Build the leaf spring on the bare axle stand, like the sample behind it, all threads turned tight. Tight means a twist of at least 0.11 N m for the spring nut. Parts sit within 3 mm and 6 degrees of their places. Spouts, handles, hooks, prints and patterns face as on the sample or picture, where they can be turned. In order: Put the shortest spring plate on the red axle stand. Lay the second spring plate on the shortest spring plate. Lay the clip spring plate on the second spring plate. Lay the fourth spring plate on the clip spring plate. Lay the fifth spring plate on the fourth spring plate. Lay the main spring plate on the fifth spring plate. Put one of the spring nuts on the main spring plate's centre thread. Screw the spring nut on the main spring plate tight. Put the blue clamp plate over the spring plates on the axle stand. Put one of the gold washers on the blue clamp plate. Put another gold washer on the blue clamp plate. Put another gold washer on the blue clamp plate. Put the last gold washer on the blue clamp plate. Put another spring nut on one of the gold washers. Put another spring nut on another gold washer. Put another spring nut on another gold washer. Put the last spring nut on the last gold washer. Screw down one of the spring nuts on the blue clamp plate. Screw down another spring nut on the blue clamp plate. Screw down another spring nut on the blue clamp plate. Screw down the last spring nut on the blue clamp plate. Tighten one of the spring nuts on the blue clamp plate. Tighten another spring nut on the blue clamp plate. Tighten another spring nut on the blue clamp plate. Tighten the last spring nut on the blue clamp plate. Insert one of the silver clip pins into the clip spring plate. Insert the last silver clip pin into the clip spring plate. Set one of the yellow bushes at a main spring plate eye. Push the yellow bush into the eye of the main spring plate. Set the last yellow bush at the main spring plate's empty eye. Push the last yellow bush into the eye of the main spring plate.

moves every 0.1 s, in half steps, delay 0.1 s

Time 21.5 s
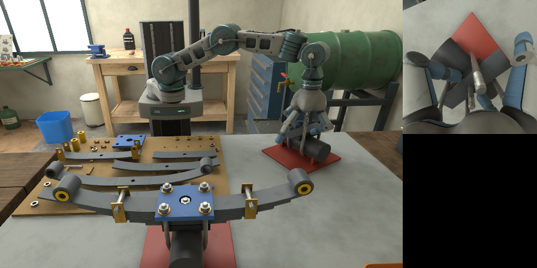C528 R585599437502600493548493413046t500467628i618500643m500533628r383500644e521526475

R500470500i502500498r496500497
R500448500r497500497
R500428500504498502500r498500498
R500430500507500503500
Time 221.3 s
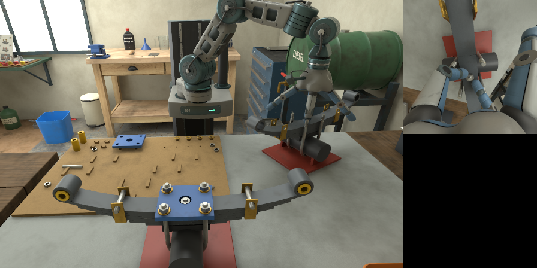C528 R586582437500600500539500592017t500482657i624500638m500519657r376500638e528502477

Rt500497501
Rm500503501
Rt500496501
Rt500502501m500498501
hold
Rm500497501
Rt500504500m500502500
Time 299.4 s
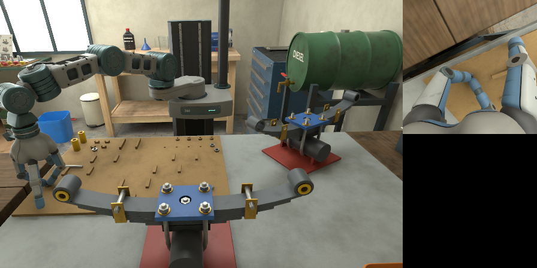C528 R383614397500600501593500537000t500491653i606500651m500509654r394500651e421538457

R500478500
R500478500i495500502m500463467r505500502
R500484500
hold
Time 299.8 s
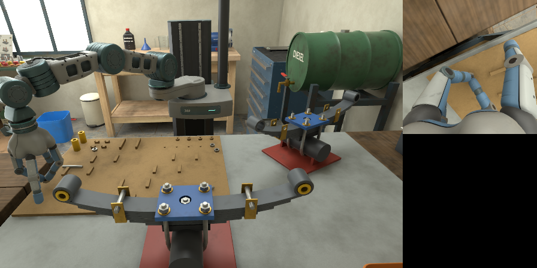C528 R383609397500600501593500537000t500491653i600500655m500509654r400500655e421536457

hold
hold
R502490499
R504480500
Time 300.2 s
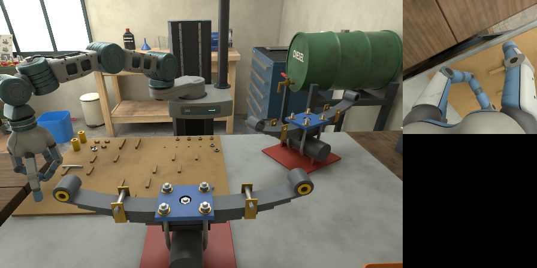C528 R383608397500600501593500537000t500491653i598500655m500509654r402500655e422536457

R518462505500498500500e504472514
R534448512500494500500
R562446522499492498500
R589456528499488498500
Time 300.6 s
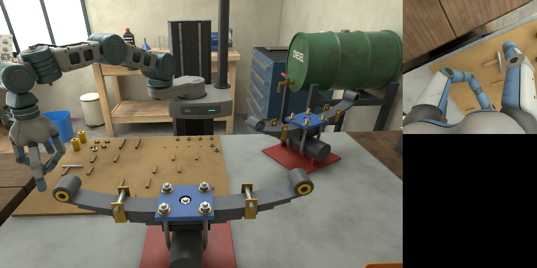C528 R388600399500600500592500539000t500491653i598500655m500509654r402500655e423530460

R603468534500486500500
R605474534500486500500
R605478534502486499500
R605480534502486499500
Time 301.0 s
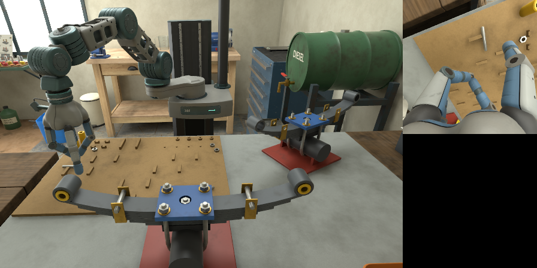C528 R410593405500600499587501549000t500491653i598500655m500509654r402500655e432512470

R605480534502486499500
R604478533502486499500
R606478532502484499500
R606478532501484497500
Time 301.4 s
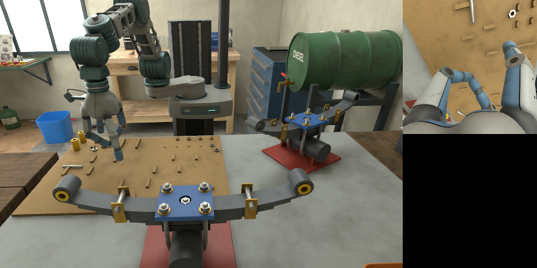C528 R432588412499600500582501557000t500491653i598500655m500509654r402500655e443502480

R607478533501486497500
R605478534502486499500
R604478533502486499500
R606478532502486499500
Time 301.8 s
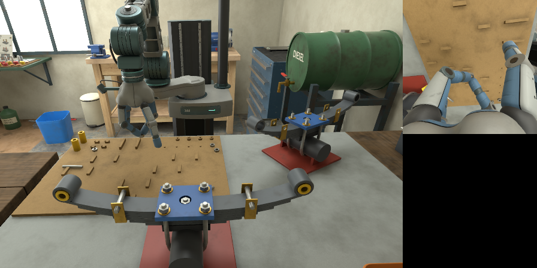C528 R455584420500600499575501566000t500491653i598500655m500509654r402500655e451496487

R606480532502486499500e527492520
R604480533502484499500
R603478534502484499500
R606478532502486499500
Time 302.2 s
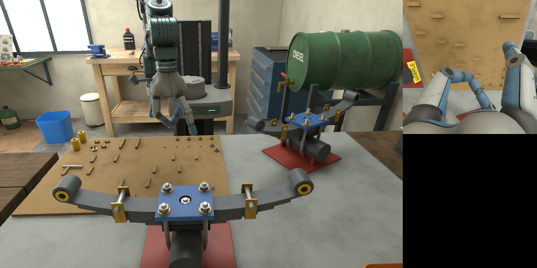C528 R478579427500600500567500574000t500491653i598500655m500509654r402500655e458493493

R607478533502486499500
R605478534502486499500
R604478533500486500500
R605480530500484500500
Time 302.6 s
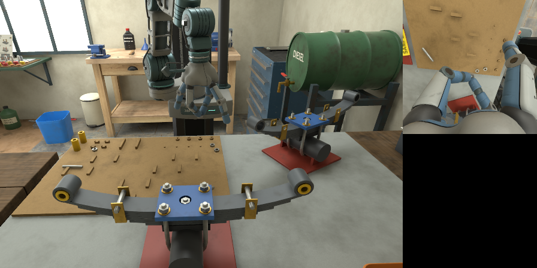C528 R501574434500600500559500581000t500491653i598500655m500509654r402500655e465492494

R608480523501484497500
R607478519502486499500
R607478512500486500500
R610478505500484500500
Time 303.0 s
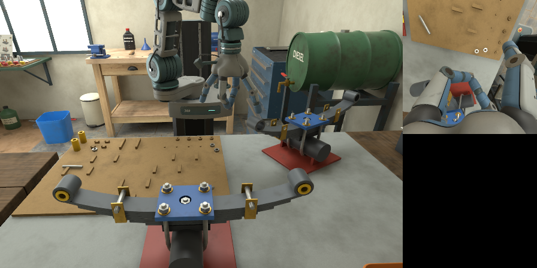C528 R524570438500600500550500587000t500491653i598500655m500509654r402500655e474492491

R609478496502484499500
R608478487502484499500
R607480478499486498500e583528459
R606480472499486498500e586534456
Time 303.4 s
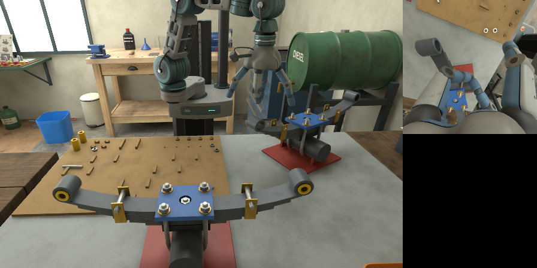C528 R548565437500600501539499592000t500491653i598500655m500509654r402500655e490495484

R603480467499486498500
R605484463499486498500
R600502464499486498500
R591522468500486500500
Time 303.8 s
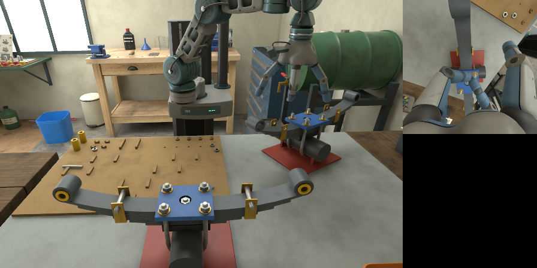C528 R570561430500600500530500596000t500491653i598500655m500509654r402500655e510502474

R561544477
R532556487499496498500e527518494
R507544493e507504503
R501526497
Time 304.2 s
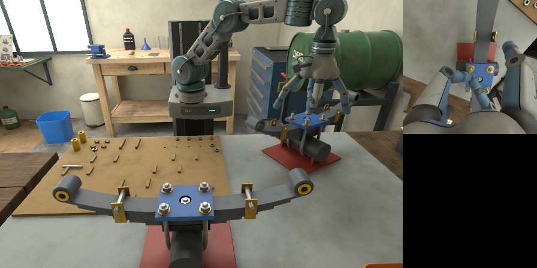C528 R581571425500600501524499597000t500491653i598500655m500509654r402500655e524508469

R500512500
hold
hold
hold
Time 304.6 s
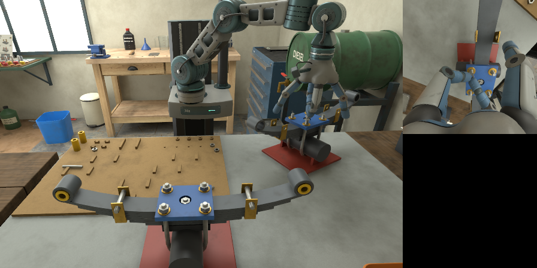C528 R581573425500600500524500597000t500491653i598500655m500509654r402500655e524508469

hold
R498508501
R498514504
R498514504
R498512501
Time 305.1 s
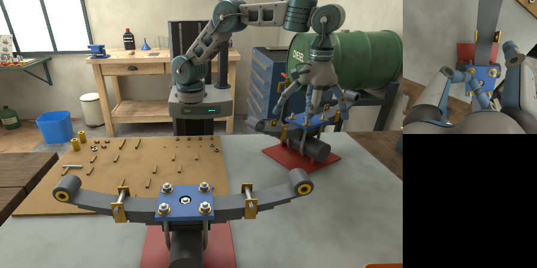C528 R581575426500600500524500597000t500491653i598500655m500509654r402500655e524508470

R500514500
R500514500
R500508500
hold
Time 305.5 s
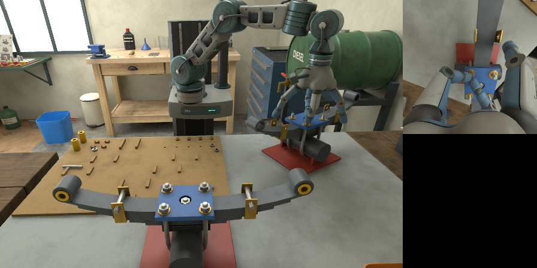C528 R581577426500600500524500597000t500491653i598500655m500509654r402500655e524508470

R499504498
hold
R499504498500502500500
R499504498500516500500
R499504498500530500500
R499504498500536500500
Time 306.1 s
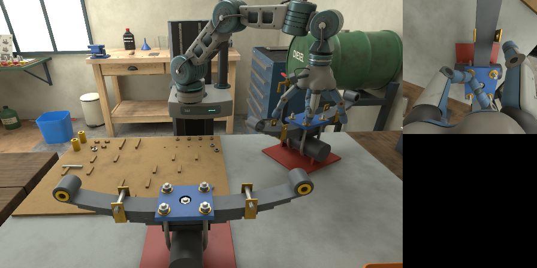C528 R581577426500600500528500596000t500491653i598500655m500509654r402500655e524508469

R499504498500538500500
R499504498500540500500
R499504498500538500500
R497504499500536500500
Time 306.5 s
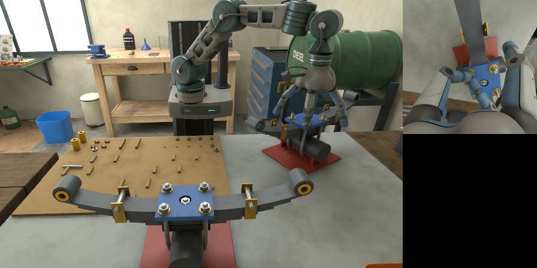C528 R581577426501600500553499585000t500491653i598500655m500509654r402500655e524508470

R497504499500536500500
R497504499501536502500
R497504499501536502500
R497504499500536500500
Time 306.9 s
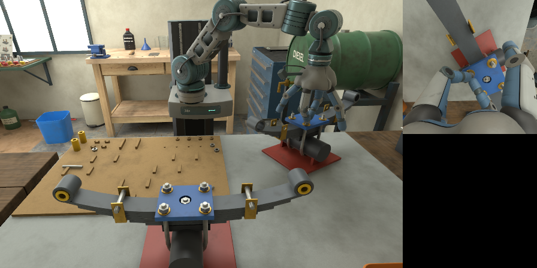C528 R581577426501600500573499568000t500491653i598500655m500509654r402500655e524507470

R497504499500534500500
R498504501501534502500
R498504501501536502500
R498504501500536500500
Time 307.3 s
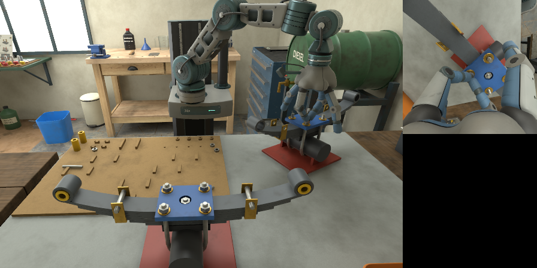C528 R581577426501600500588499547000t500491653i598500655m500509654r402500655e524506470

R498504501500534500500
R498504501501534502500
R498504501501536502500
R498504501501536502500
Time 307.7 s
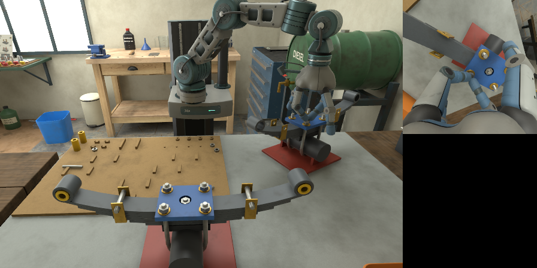C528 R581577426501600500597499523000t500491653i598500655m500509654r402500655e524506470

R498504501500534500500
R498504501500534500500
R498504501501536502500
R498504501501536502500
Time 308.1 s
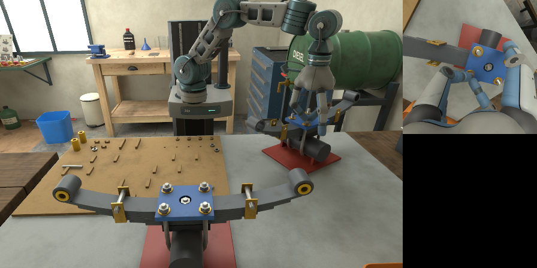C528 R581577426501600500600499498000t500491653i598500655m500509654r402500655e524505471

R498504501501532502500
R498504501500520500500
hold
hold
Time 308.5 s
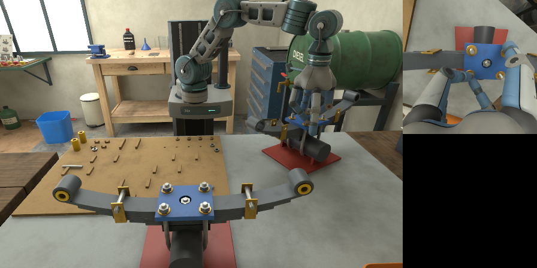C528 R581577426501600500597499477000t500491653i598500655m500509654r402500655e525505471

R501504502501500502500
Rt500516489i506500497m500473478r494500497
Rt500500499i517500490m500494495r486500492
Rt500488504i521500487m500511503r480500488
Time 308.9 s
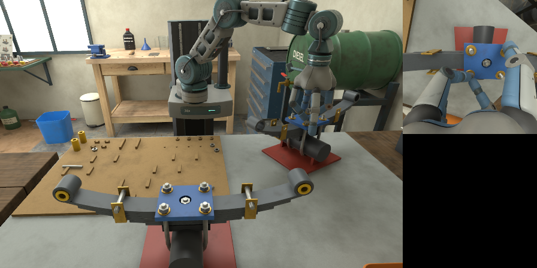C528 R581577426501600500597499476000t500491653i599500655m500509654r401500655e525505471

Rt500486505i519500487m500514504
R498502501t500484506i513500490m500517506r488500491
Rm500513504r491500492
Rt500499500m500504501
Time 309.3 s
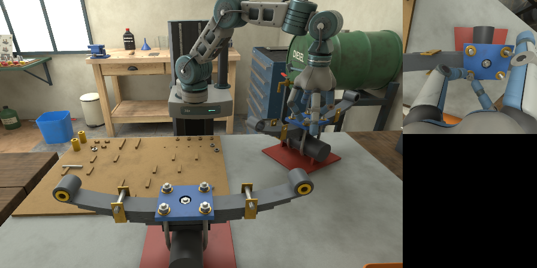C528 R581578426500600500597500476023t500478657i620500641m500520657r382500644e525505471

R500498500i502500498m500499499
R500488500m500497499
R500478500r499500500
R500474500t500501500
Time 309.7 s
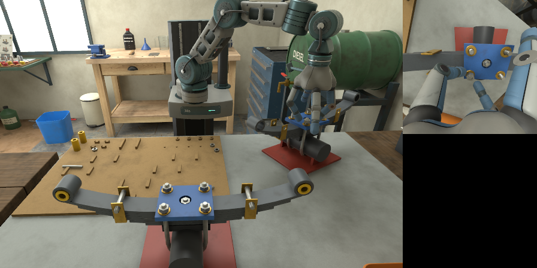C528 R581577426500600500597500476028t500477658i624500638m500524658r376500638e525505471

R500476500
hold
R500496500
hold
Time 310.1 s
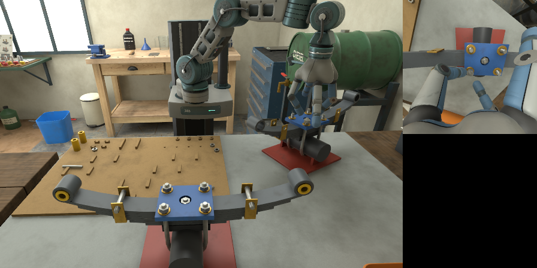C528 R581572426500600500597500476026t500477658i624500638m500523657r376500638e525504472

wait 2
R500492500t500502499i500500501m500497499
R496482500t500506498i498500502m500492497r502500502
R481466503t500502499i500500501m500497499r501500500e479494501
R460456504500498500500t500505498i496500504m500493497r502500502
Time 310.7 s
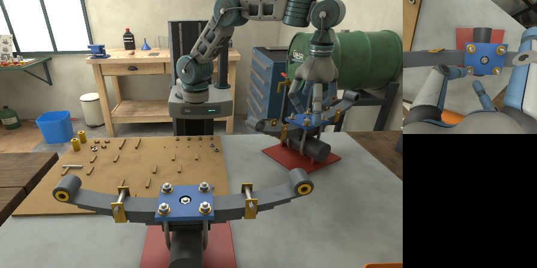C528 R581571426500600500597500476022t500479657i624500638m500520657r376500638e525504472

R429466508500494500500t500497501i501500499m500503502r499500499
R407486510500492500500
R393500512500494500500
R391508511501494502500
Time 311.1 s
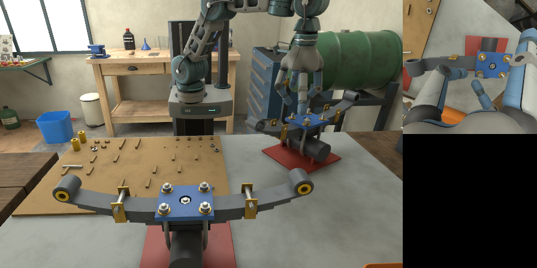C528 R567564428500600500598499480019t500480657i623500639m500519656r376500638e512498475

R392512513501492502500
R392512513503492501500m500501500
R392510513502494499500
R392510513500494500500
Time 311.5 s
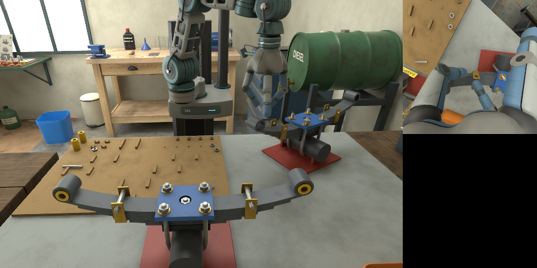C528 R544566430500600500599500485023t500479657i624500638m500521657r376500638e493493482

R392510513501492502500
R392510513501492502500
R393512512501492502500
R393512512501494502500
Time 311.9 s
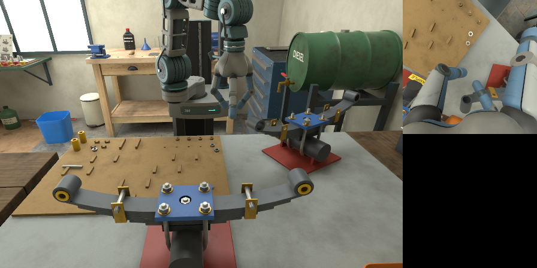C528 R520569433501600500600499490023t500479657i624500638m500521657r376500638e478490490

R393512512500494500500
R392510513500492500500
R392510513501492502500
R392510510501494502500
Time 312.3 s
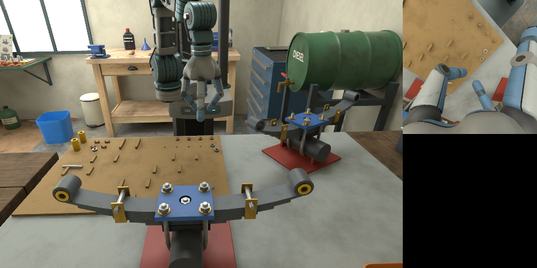C528 R497571436501600500600499496023t500479657i624500638m500521657r376500638e466489499

R392512510501494502500
R392512513500494500500
R392512513498494501500
R393510512499492503500
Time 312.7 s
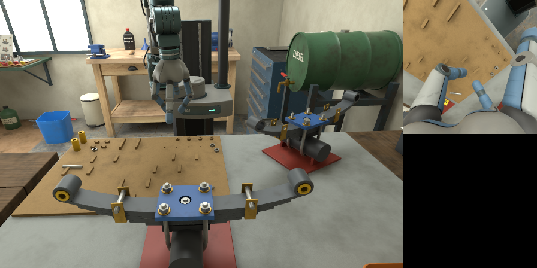C528 R474574439501600500600499501023t500479657i624500638m500521657r376500638e458489506

R393510512501492502500
R393512512500494500500
R392512513500494500500
R392510513499492503500
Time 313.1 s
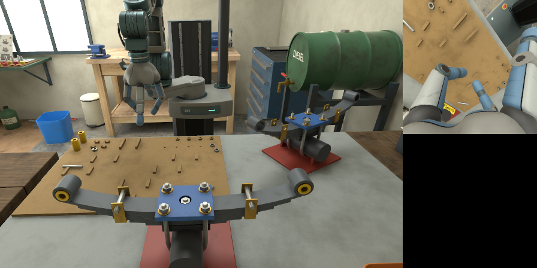C528 R450576442501600500600499507023t500479657i624500638m500521657r376500638e452489510

R393512512499492503500e465506501
R393512512499494503500
R392510513500494500500
R393514512500494500500
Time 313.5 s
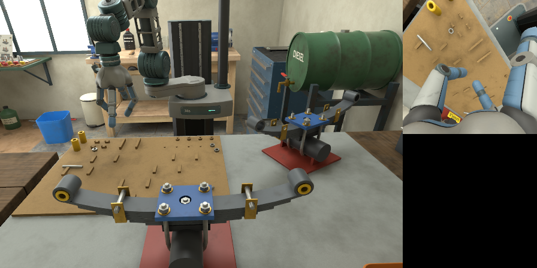C528 R427579444500600500599499512023t500479657i624500638m500521657r376500638e445490510

R398526511498492501500
R405540511499494503500
R429564508499496503500
R454584503
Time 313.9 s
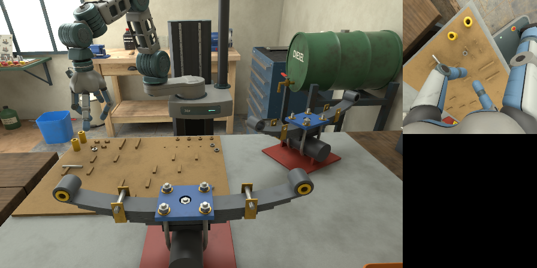C528 R405584447501600501598499518023t500479657i624500638m500521657r376500638e436493506

R479584501
R494570499
R502546499
R503524501
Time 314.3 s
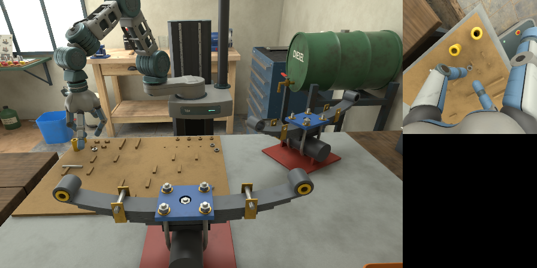C528 R398601448501600501598499519023t500479657i624500638m500521657r376500638e430497500

R503508501
R503502501500500500500
hold
R500500500
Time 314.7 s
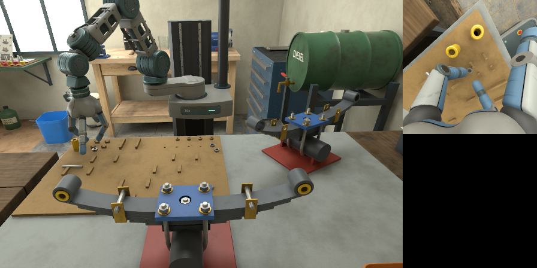C528 R399604448500600500598500519023t500479657i624500638m500521657r376500638e429498498

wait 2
R501516497
R502532496
R502540496
R502540499
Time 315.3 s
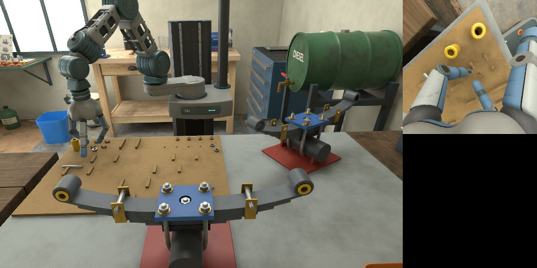C528 R399608447500600500598500519023t500479657i624500638m500521657r376500638e428499497

R500534500
R500524500
R502512499
hold
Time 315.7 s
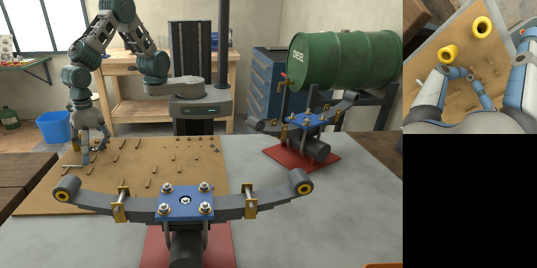C528 R399614447500600500598500519023t500479657i624500638m500521657r376500638e427501493

Rt500501500m500497499
Rt500505498i497500502m500492497r503500502
Rt500510495i495500505m500484492r505500505
R503510501t500519489i493500506m500471482r507500506
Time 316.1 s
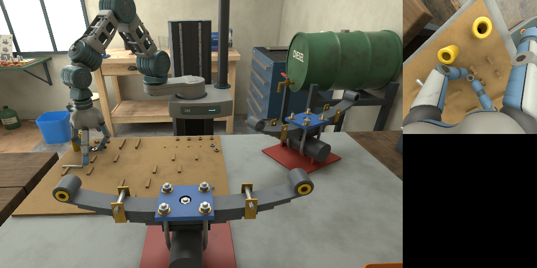C528 R399614447500600500598500518017t500481656i623500639m500517655r377500639e427501493

Rt500525483i493500505m500464471r507500505
Rt500520488i493500505m500471479r507500505
Rt500513494i493500505m500480486r507500505
Rt500513493i493500505m500479485r507500505
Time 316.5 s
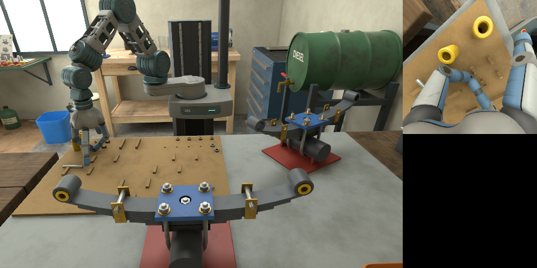C528 R399614447500600500598500518001t500488651i615500646m500508651r385500646e427501493

Rt500514492i493500505m500478484r507500505
Ri493500505m500477482r507500505
Rt500515491i494500504m500476482r506500504
Ri496500502r504500502
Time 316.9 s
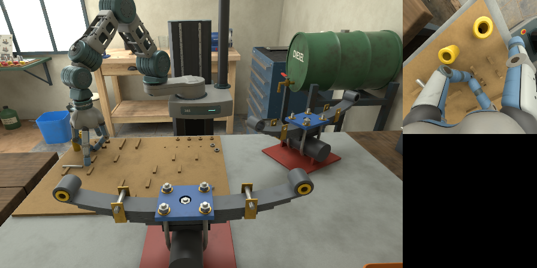C528 R399614447500600500598500518001t500489652i607500651m500508651r393500651e427501493

R503506501t500509495i503500498m500483489r497500498
Rt500499502i511500492m500499500r488500492
Rt500491506i514500490m500512506r486500490
Rt500489506i514500490m500514507r487500490
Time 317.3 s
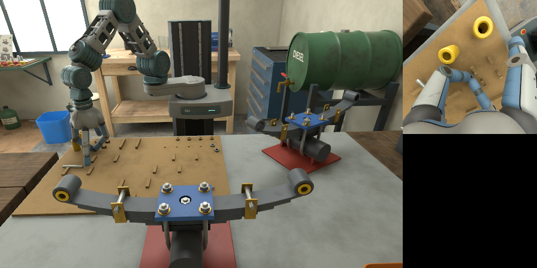C528 R399614447500600500598500518001t500489652i610500649m500508651r389500649e427501493

R503506501t500487506i510500492m500517507r490500491
R501508502t500486506i507500494m500510504r493500494
Rt500490505m500503501
Rt500497502m500497501
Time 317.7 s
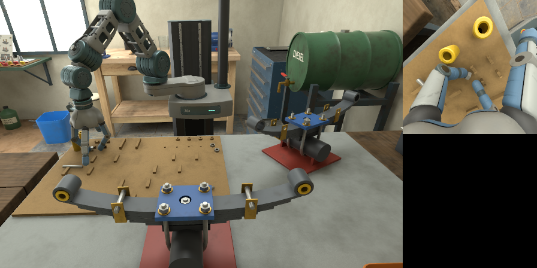C528 R399614447500600500598500519022t500479657i623500639m500520657r377500639e427501493

Rt500499501
Rt500499500m500495500
Rm500495500
Rm500495500
